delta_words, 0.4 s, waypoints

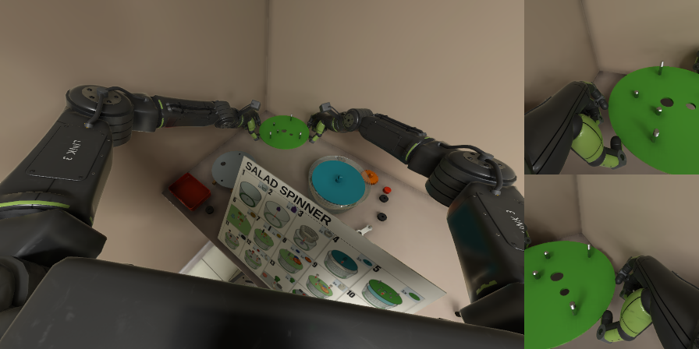R 180 546 559, -48 87 3, 5 0 100, 29, tips 16 16 107, 16 77 107, 6 44 74, -10 40 66, -22 39 60. L -8 546 570, 48 88 -2, -6 1 -100, 30, tips 16 -16 107, 16 -78 107, 6 -44 74, -10 -40 66, -22 -39 60. Base. Head 9 56. Camera 609, 0 83 56, 100 0 0

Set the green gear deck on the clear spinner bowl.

R right 15 up 38 near 15 cw 4 close 1t502499500i500499500m500500500r500500500l500500500 L right 21 up 38 near 2 cw 4t503500500i500501500m500500501r501500500l501500499 B500500501 E502500
